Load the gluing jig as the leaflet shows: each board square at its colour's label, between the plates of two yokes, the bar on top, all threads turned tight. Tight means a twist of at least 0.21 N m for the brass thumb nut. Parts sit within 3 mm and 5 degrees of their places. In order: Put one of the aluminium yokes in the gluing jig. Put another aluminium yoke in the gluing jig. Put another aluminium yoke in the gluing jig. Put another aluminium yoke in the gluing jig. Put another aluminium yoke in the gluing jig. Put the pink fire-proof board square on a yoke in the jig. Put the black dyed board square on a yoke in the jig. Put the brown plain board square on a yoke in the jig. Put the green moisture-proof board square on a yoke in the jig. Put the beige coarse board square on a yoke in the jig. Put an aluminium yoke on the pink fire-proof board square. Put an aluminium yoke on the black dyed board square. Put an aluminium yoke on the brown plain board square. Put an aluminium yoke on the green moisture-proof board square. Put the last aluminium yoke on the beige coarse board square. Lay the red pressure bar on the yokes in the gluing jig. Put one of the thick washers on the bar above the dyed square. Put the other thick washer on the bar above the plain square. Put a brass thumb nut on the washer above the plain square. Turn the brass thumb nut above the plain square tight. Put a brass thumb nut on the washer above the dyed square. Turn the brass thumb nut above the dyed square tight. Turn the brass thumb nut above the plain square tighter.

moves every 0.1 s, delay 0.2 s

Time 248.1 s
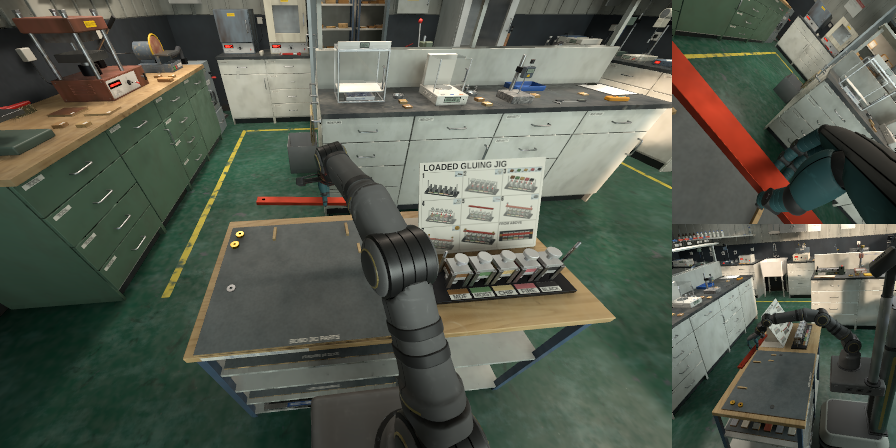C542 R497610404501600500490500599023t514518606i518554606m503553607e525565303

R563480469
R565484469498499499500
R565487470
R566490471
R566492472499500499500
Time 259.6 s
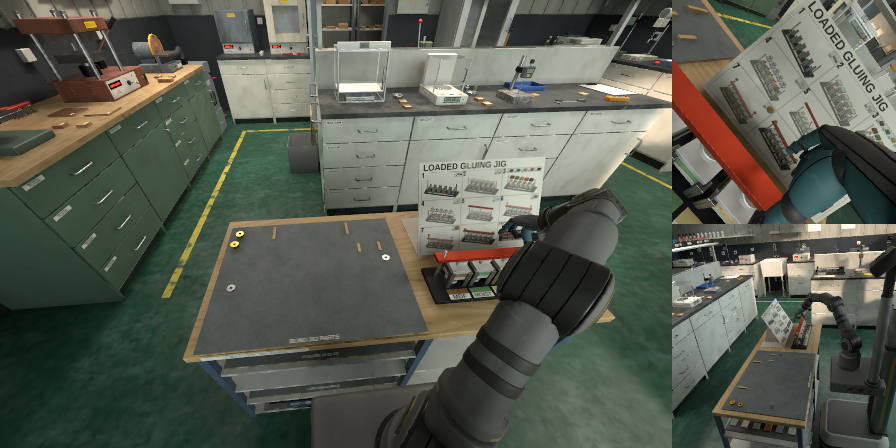C541 R619620365507600495486506599061t512490603i513589604m505537565e563562292

R487491500t500512497i500490499
R471487501500499500500t500515491i500489496
R454487503500498500500t500513487i500489489
R440490506500497500500t500510489i500489487
R431494508500496501500t501510494i501490491
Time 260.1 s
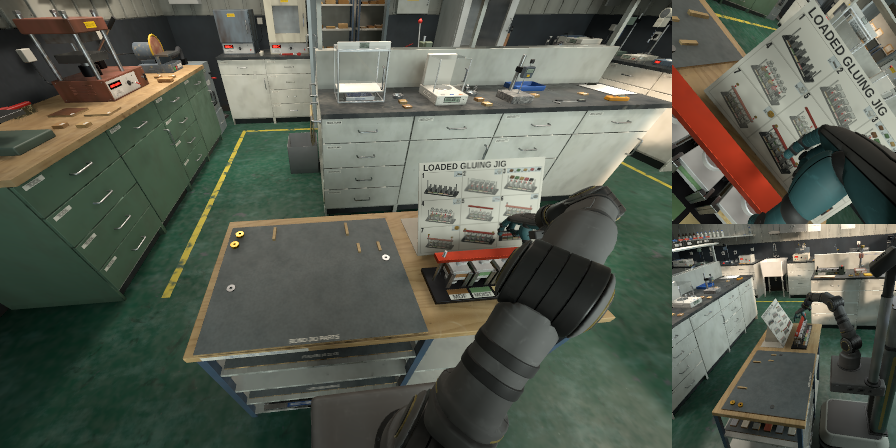C541 R614618365507600496486505599040t513504599i513577602m505537562e558558289

R428498509500496501500t500503499i500499499
R427500510500495501500t500506498i500495498m500500499
R427502511500495501500t500501499i500497499m501500500
R427503511500495501500t500503499i500498498m500500501
R428504511500495502500i500499500m500500501
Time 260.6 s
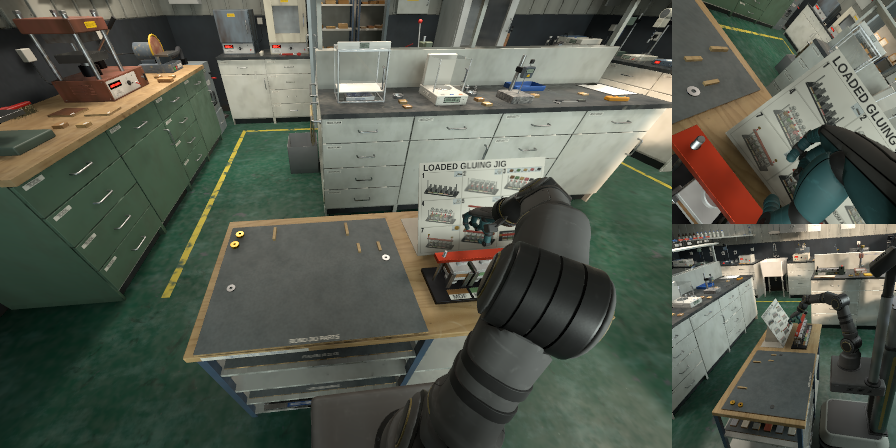C542 R586617368507600496480505598025t513514591i513566592m505537562e547552281

R428504511500494501500t500506499i501491498m500500499
R428505510500494502500t500499500i500498500m500500499
R427506509501494501500t501502500i501496499
R427506506501494502500t501498501i500503501m500500501
R427506505501494501500i500502501
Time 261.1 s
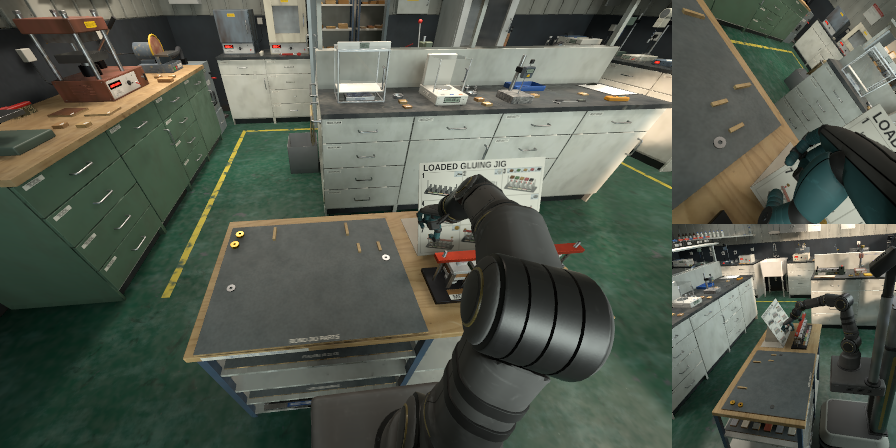C542 R557618372506600497473504596018t513517590i514561591m505537562e541551277

R428507502500494501500
R428508501500494501500
R428508498500494502500
R427508496501493502500
R428508493501493502500
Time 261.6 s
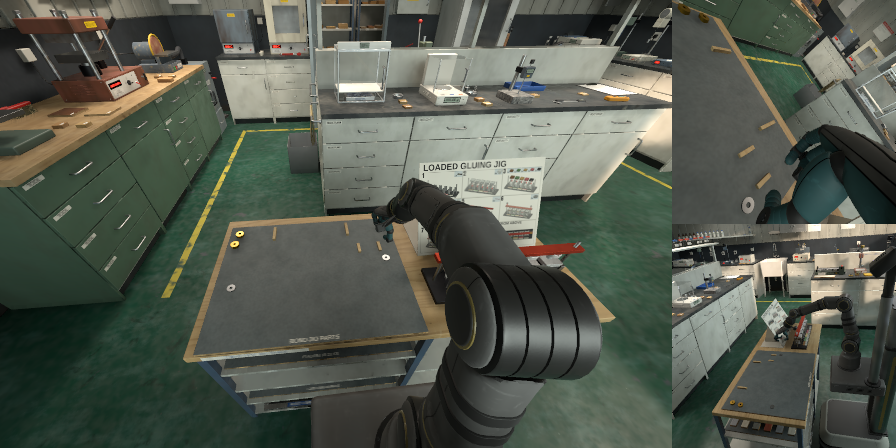C542 R527621374505600498465503594021t514516591i514563592m505537563e537551276

R428509491500494501500
R428509489500494501500
R429509487500494501500
R429509485501494502500
R430510483501494502500
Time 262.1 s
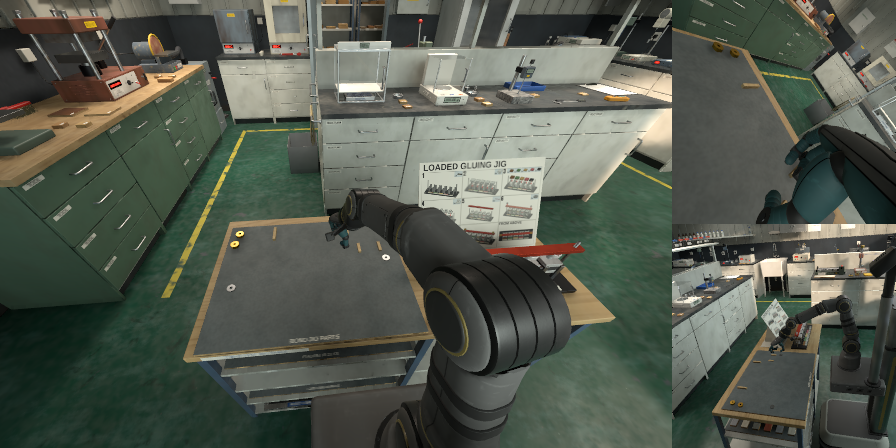C542 R497625370504600499457503590021t514516591i514563592m505537563e533551279

R430510482500494502500
R431511482500494502500
R431511481500495501500
R431512481501495501500
R431512480501495501500
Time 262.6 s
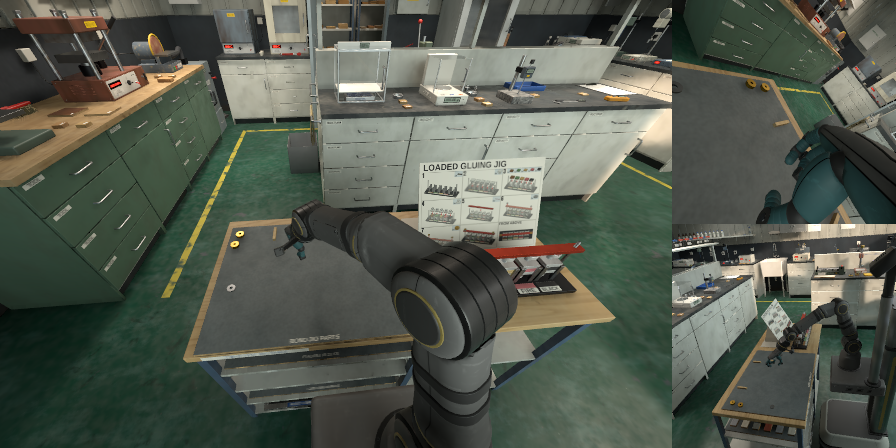C542 R468629364502600499449501586021t514516591i514563592m505537563e525554284

R431513481500496502500
R432514483500496502500
R433515484500496501500
R441515488
R453515491
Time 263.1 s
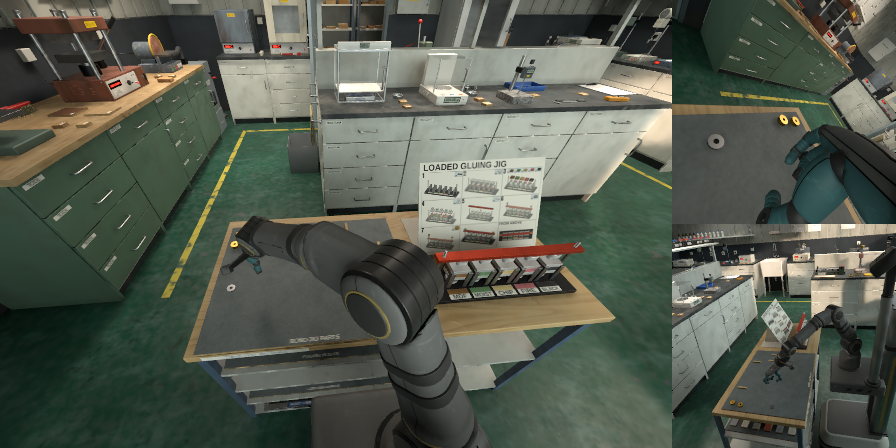C542 R439635356501600500444501583021t514516591i514563592m505537563e511561290

R470512495
R485507498
hold
hold
hold
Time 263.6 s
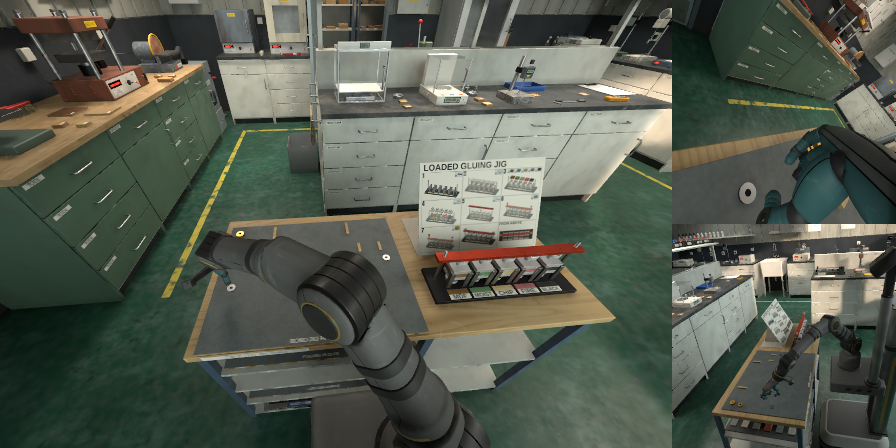C542 R424640353501600500442501582021t514516591i514563592m505537563e502567292

R501500500
hold
R501504500
R501513500500500501500
R501523500
R501531500
R501532501
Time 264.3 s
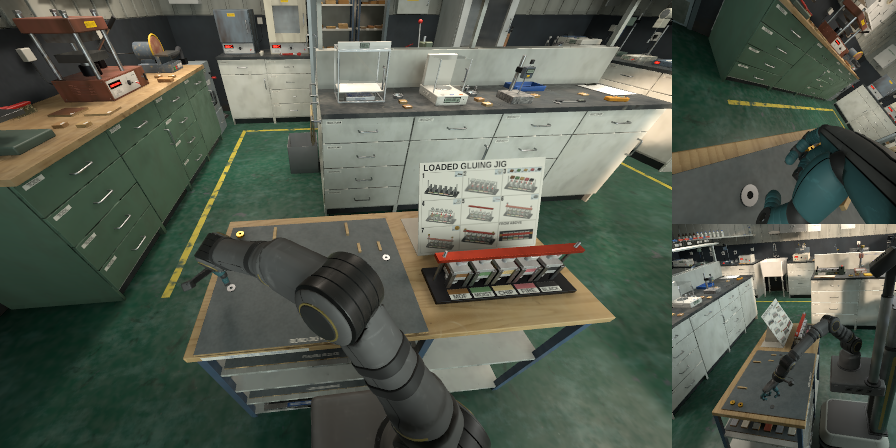C542 R423642353500600500442500582021t514516591i514563592m505537563e502568292

R501530501
R501526500
R501521500
R501515500
hold
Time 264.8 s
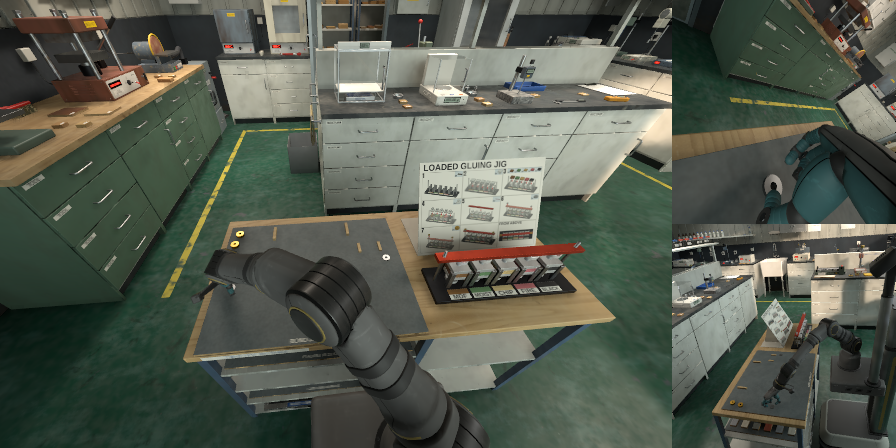C542 R424655353500600500442500582021t514516591i514563592m505537563e498572293

hold
hold
Rt500505500i500495501
hold
Ri500495500
Ri500495500
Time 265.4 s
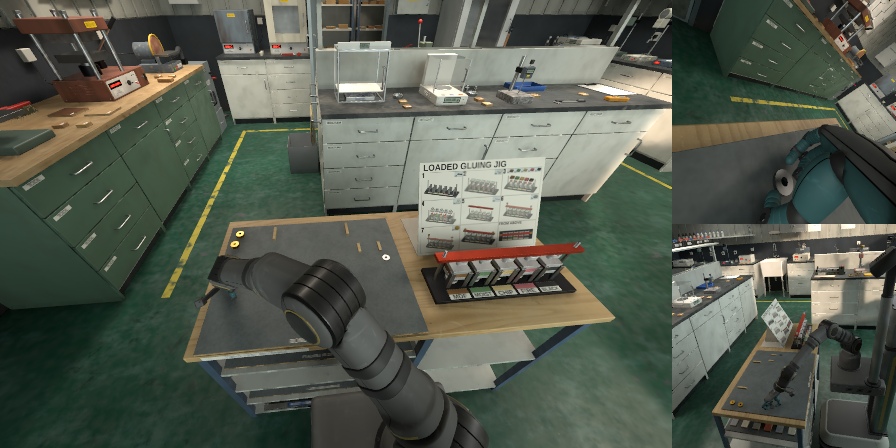C542 R423657353499600500442499582017t514519591i514560591m505537563e497573293

Rt500502500i500495500
hold
Rt501503500i501496501
Rt501503500i501496501
Rt501503500i501496501
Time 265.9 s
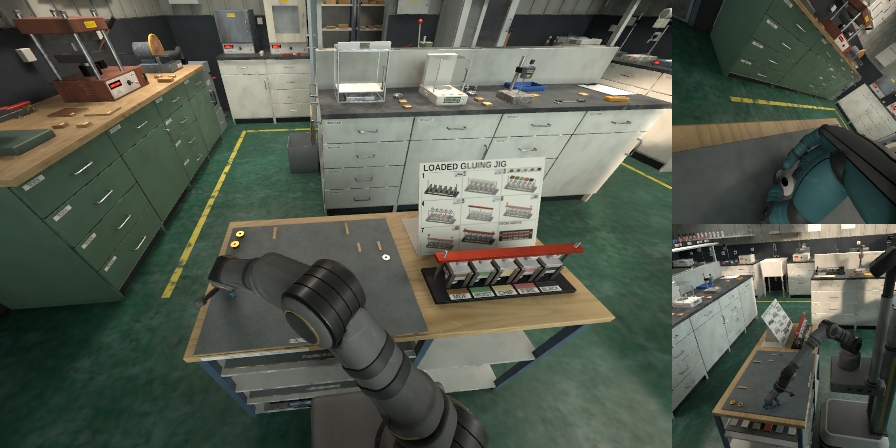C542 R423657353500600500442500582011t514522590i515554591m505537563e497573293

Rt500503500i500495500
Rt500500499i500499500m500500499
Rt500503499i500497499m500500497
Rt500504499i500497499
R501500500m500500497
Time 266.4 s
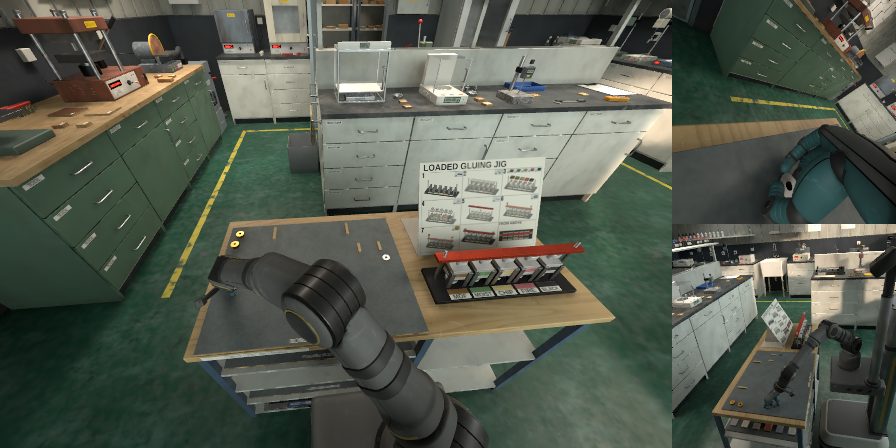C542 R423657353500600500442500582005t515525590i515549591m505537562e497573293

R501499500t500503499i500497499m500500497
R501498500t500503499i500497499
R501497501m500500497
R501495501t500502500i500498500
R503491501t500502500i500498500m500500497
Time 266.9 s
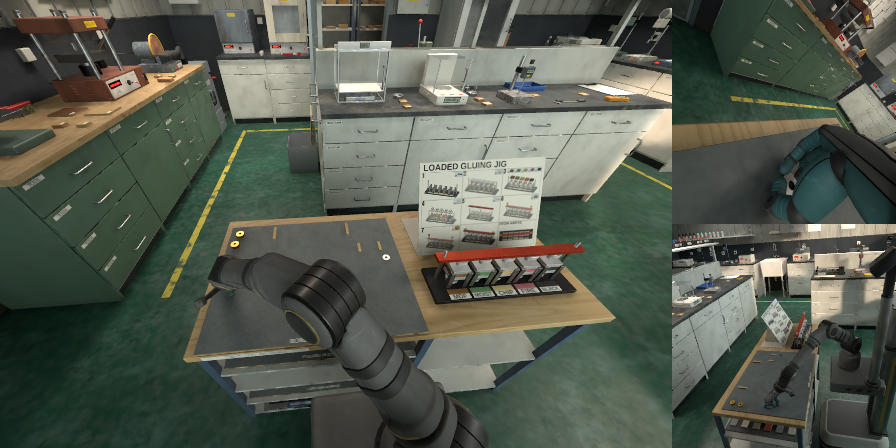C542 R423657353500600500442500582000t515530589i516545589m506537558e497572293

R508485501t500503502i500499502m500500506
R511484501t500503502i500498502
Rt500503501
Rt500504500
Rt500502499i500498499
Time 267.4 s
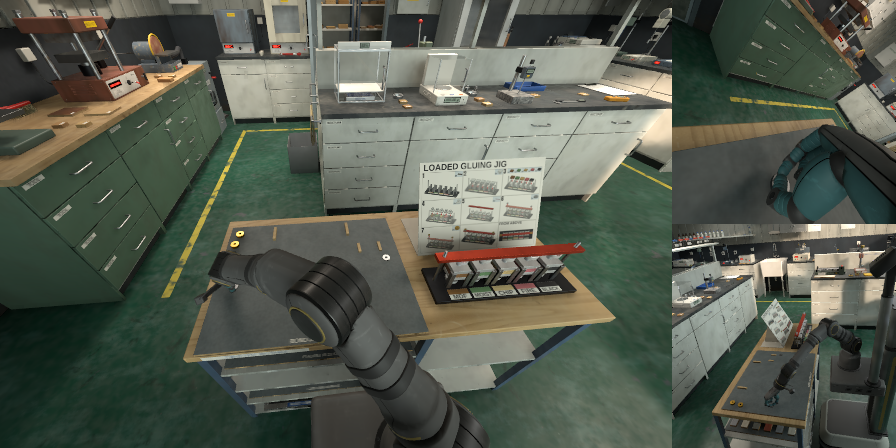C542 R426652353500600500442500582000t515533591i516543592m506536562e500569292

Rt500502498i500497498m500500498
R501496501t500501499i500499499
R500490501t500494500i499506500m500500499
R500481503t499487501i498516500m500500501
R499472504t500484501i498518500
R499469506t499487500i498514500m500500502
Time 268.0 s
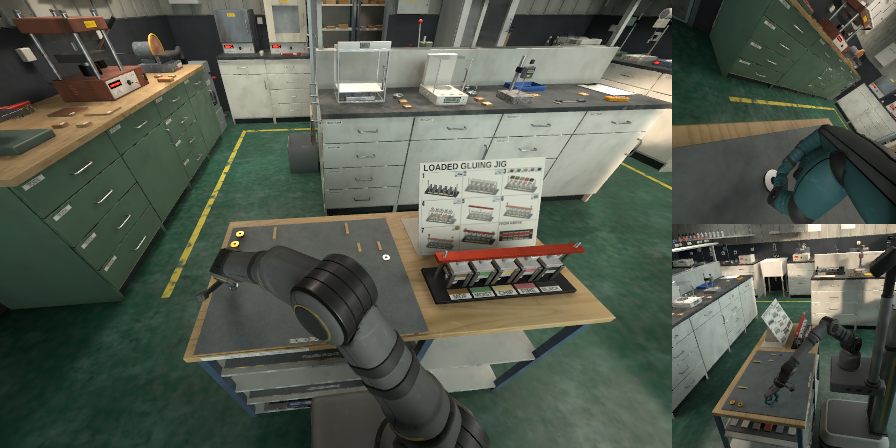C542 R426651353500600500442500582000t514531590i516546592m506537561e501569292

R499472506
R499481504
R500489503
hold
hold
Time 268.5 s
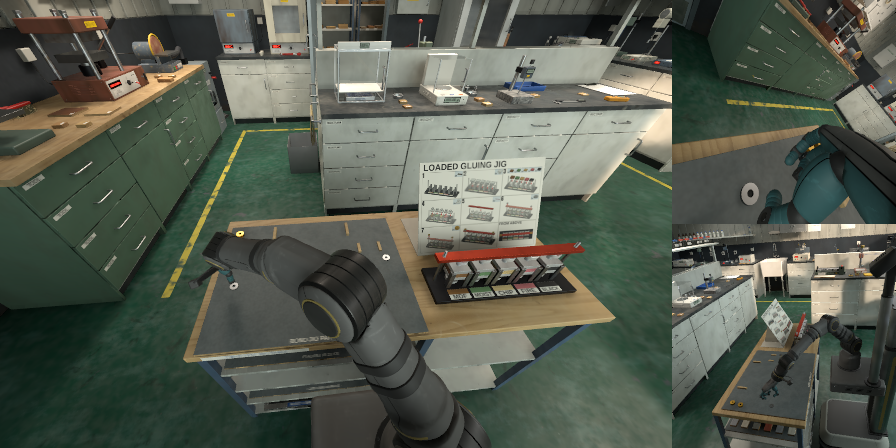C542 R425641355500600500442500582020t513516591i514563592m506537563e503567292

R501499500
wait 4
R502499501
hold
hold
hold
R500509498
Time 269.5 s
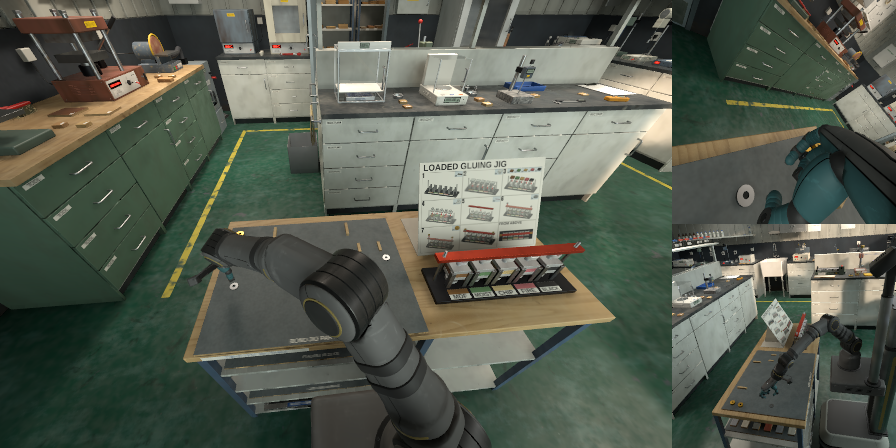C542 R426640355500600500442500582021t513516591i513563592m506537563e504567292

R500518497
R500528496
R500532498
R501533499
R500529500
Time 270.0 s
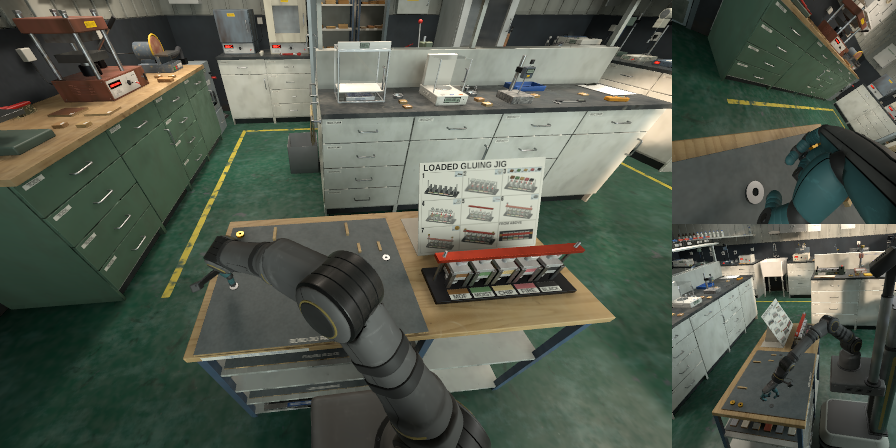C542 R425647354500600500442500582021t513516591i513563592m506537563e501569293

R501524500
R501518500500500500500
R501512500
hold
hold
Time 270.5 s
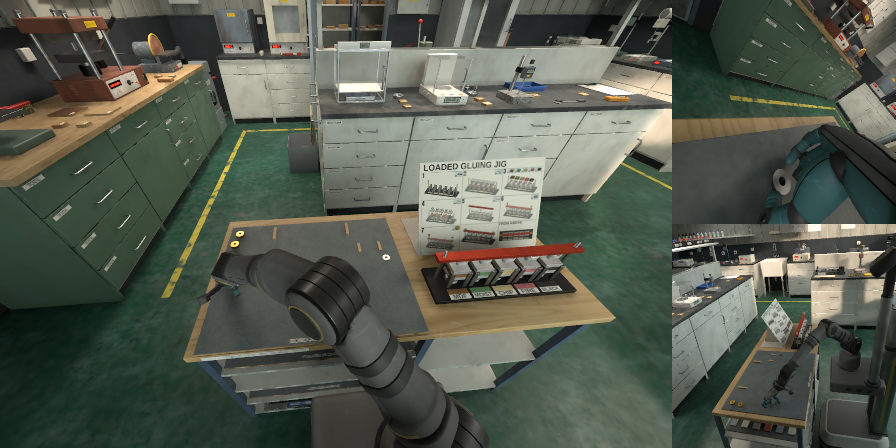C542 R425657354500600500442500582020t513516591i514562591m506537563e498572293

hold
Rt501505500i500496501
hold
Ri501495500
Ri501495500
Rt500502500i500495500
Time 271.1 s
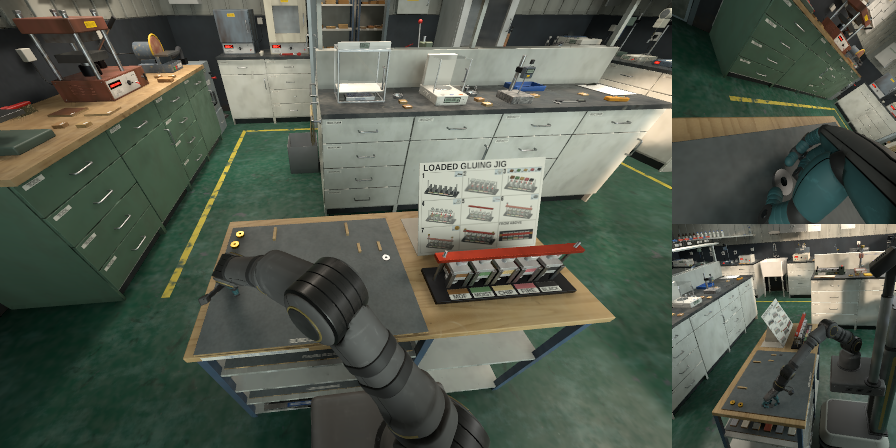C542 R425657354500600500442499582015t514520590i514559591m506537563e498572293

Ri500496501
Rt500502500i500496501
Rt501503500i501496501
Rt501504500i501496500
Rt501500500i500499500
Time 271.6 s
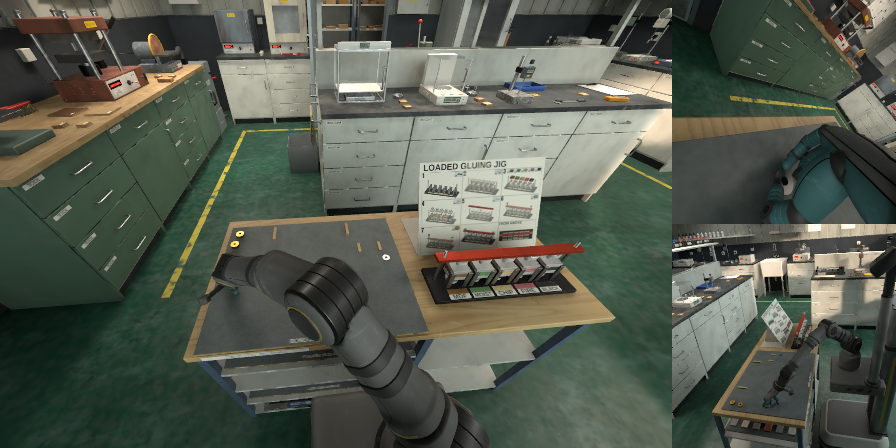C542 R425657354500600500442500582009t514523590i515553591m506537563e498572294

Rt500503499i500497499m500500498
Rt500504499i500496499m500500497
hold
R501500500m500500497
R501499500t500503499i500498499m500500497
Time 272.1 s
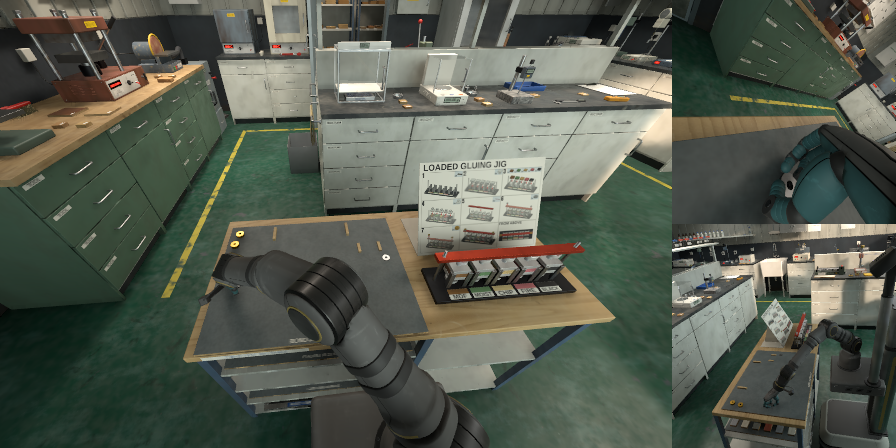C542 R425657354500600500442500582002t514527589i516548590m506537560e498572294

R501498500i500498500
R501497500i500498500m500500497
R501495501t500502500i500498500
R504491501t500502500i500497500m500500497
R509485501t500503502i500498502m499500506
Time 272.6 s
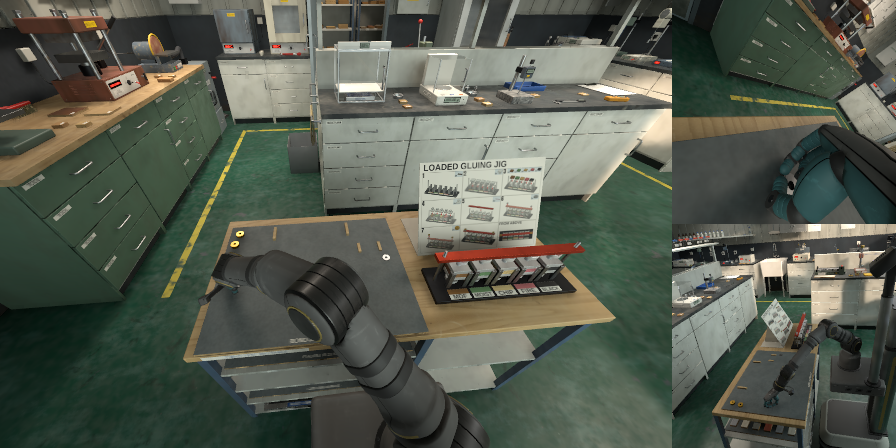C542 R425657354500600500442500582000t514530589i516546590m506537556e498572293

R515482501t500503502i500498502
R513486501t500503501i500498501
Rt500504501
Rt500501499
Rt501502498i501497498m500500499
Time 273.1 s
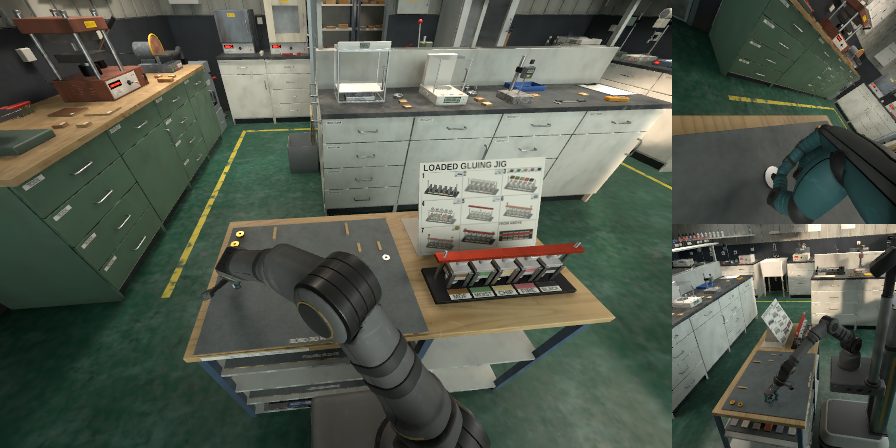C542 R429652355500600500442500582000t514534591i516544592m505536562e502568293

Rt501501498
Rt500497500i500503499
Rt499488501i498513500m500500501
Rt499484501i498518500
Rt499486501i497516500
Rt500491501m500500501
Rt500496499i499504500
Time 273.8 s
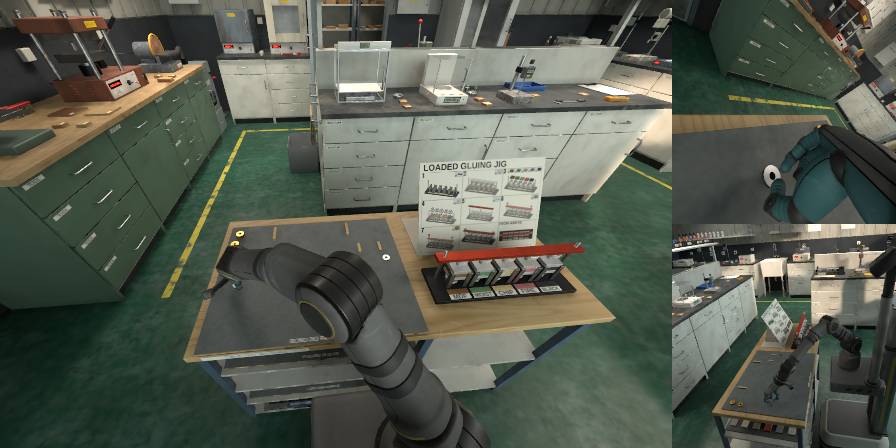C542 R429652354500600500442500582012t514522591i515556591m505536562e502568293

Rt500498499
hold
R499502502
R498504504
R496506505
R496505505
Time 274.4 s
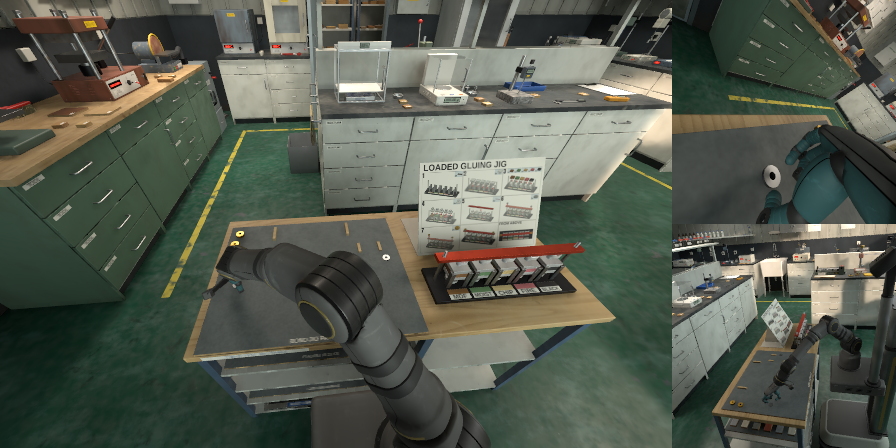C542 R429652355500600500442500582021t514516590i514563591m505536562e502569293

hold
R499501502
hold
hold
hold
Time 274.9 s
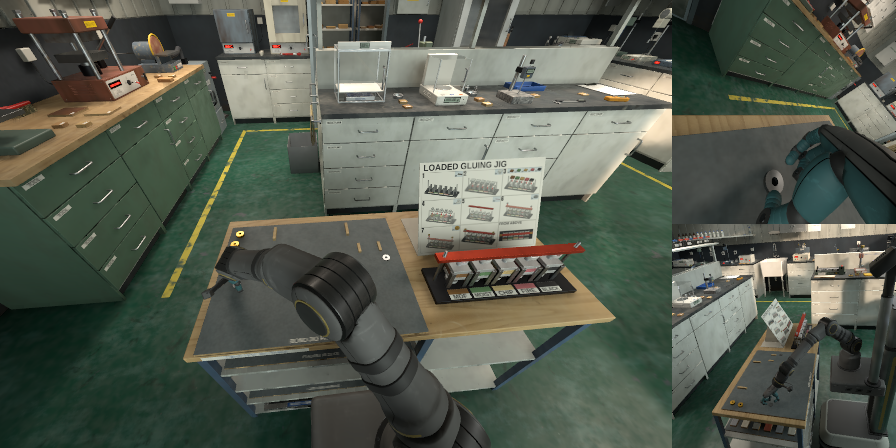C542 R427654356500600500442500582021t514516590i514563591m505536562e500571294

R501504500
R500507500
R501510500
R500510500
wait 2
R501502500
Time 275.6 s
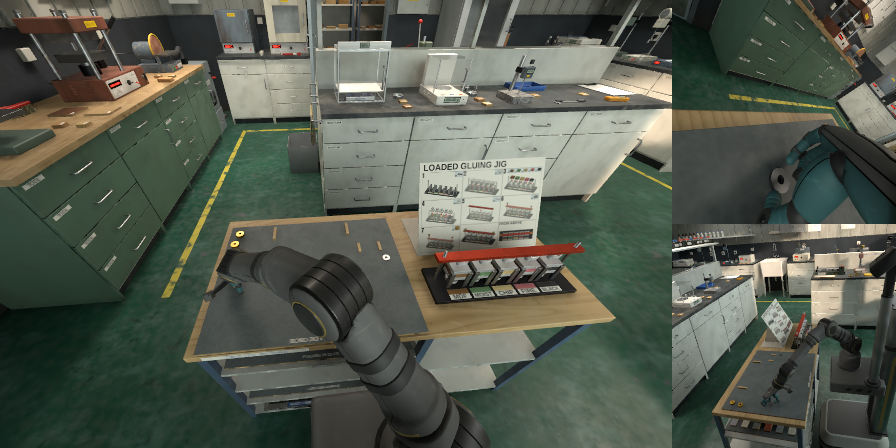C542 R427657356500600500442500582021t514516590i514562591m505536562e499572294

hold
hold
Rt500505500i500496501
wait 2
Ri500496501
Rt500502501i500496501
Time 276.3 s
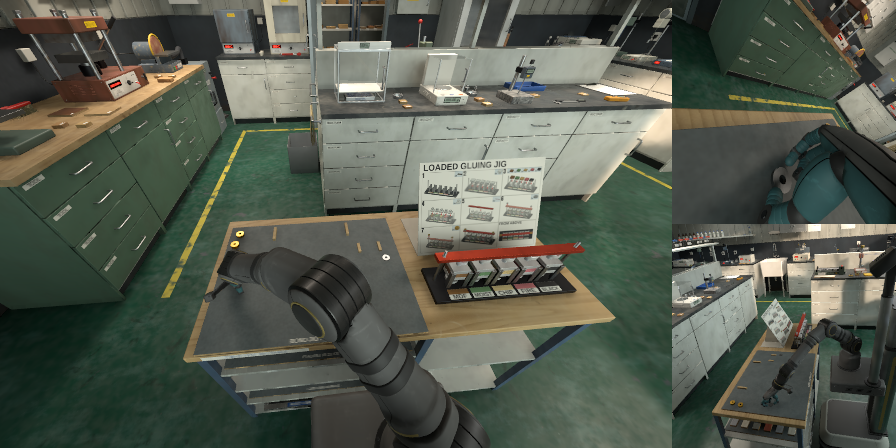C542 R427657356500600500442499582015t514520590i514559591m505536562e499572294

Ri501496501
Rt501502500i501496500
Rt501503500i501495501
Rt501503500
Rt500499500i499500500
Rt500502499i500498499m500500499
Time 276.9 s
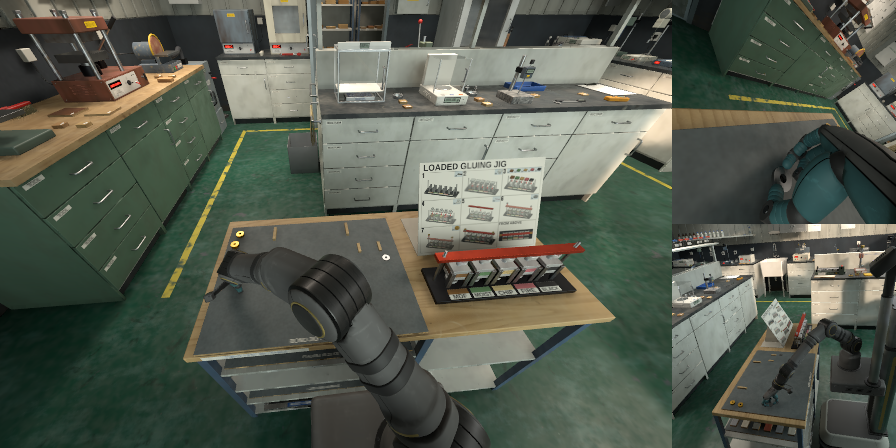C542 R427657356500600500442500582010t514522591i515554591m505536562e499572294

Rt500504498i500497498m500500497
hold
R501501500i501495499m500500497
R501500500m500500497
R501499500
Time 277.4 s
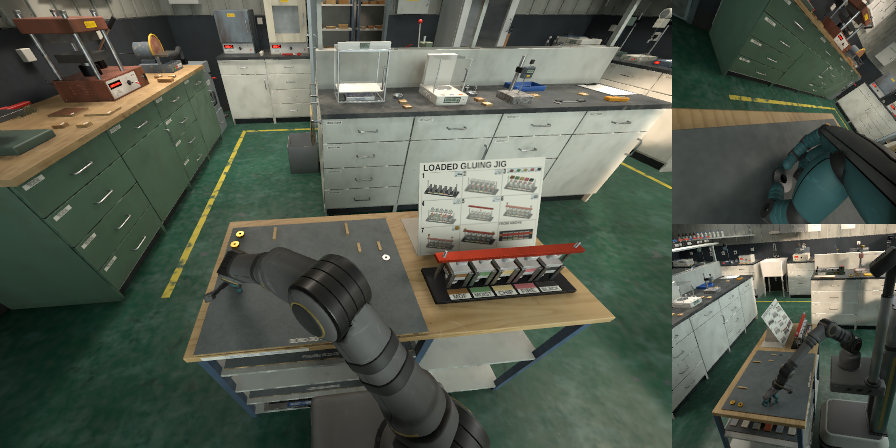C542 R427657356500600500442500582010t514523590i515555591m505536559e499572295

R501498500m500500497
R501497500
R504491501i500496498m500500497
R508482501t500501500i500497499m500501498
R520474502i500498499m500501500
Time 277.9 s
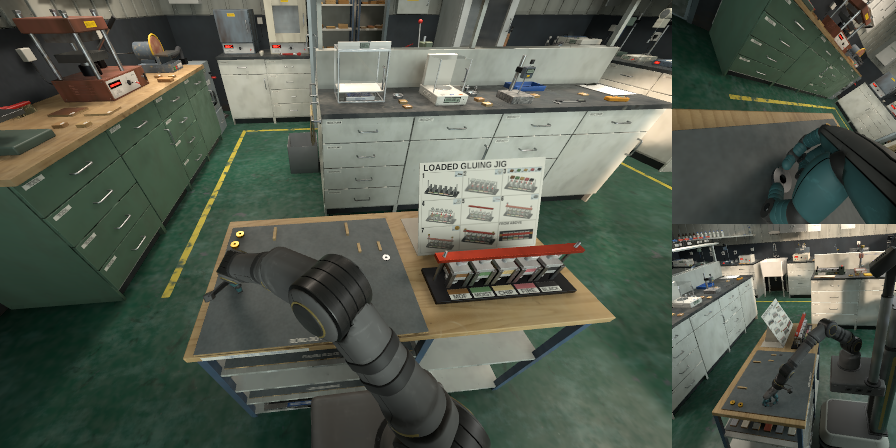C542 R427656356500600500442500582009t514523590i515554592m505536555e500571294

R537470503500502500500
R553469506500503500500t500502499i501497499m500500502
R563471507499504500500
R568474509499504500500t500503499i501496499
R571477510499505500500
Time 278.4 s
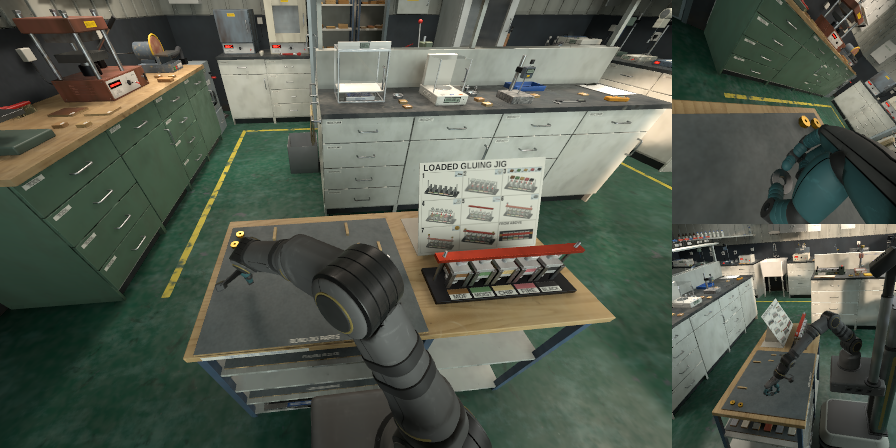C542 R445644358500600500445500583009t514523591i515554592m505537556e511562291

R571478511500505500500t500504498i500495498m500500499
R571480511500506499500t500505498m500500498
R572481511500506499500
R572482510499506499500m500500498
R572482510499506500500
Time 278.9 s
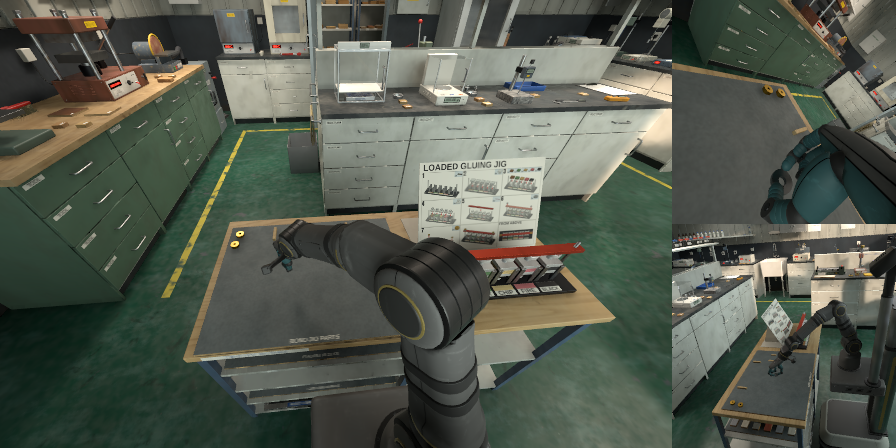C542 R470636362500600500451499587009t514523591i515553592m505537555e527553284

R572483509499506500500
R572483509500507500500
R572484508500507499500
R572484508500507499500
R573485506500507499500
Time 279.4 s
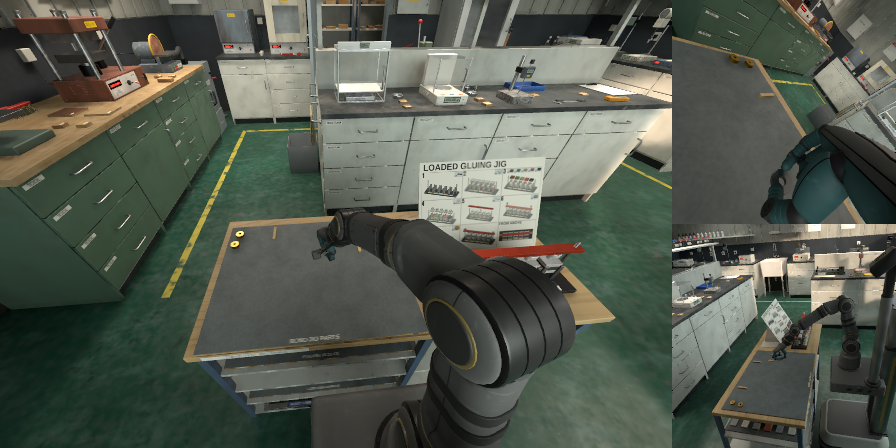C542 R500629366499600500459500591009t514523591i515553592m505537553e535550275

R573486505500507500500
R573486504500507500500
R573487503500506500500
R573487501500506499500
R574488500500507499500
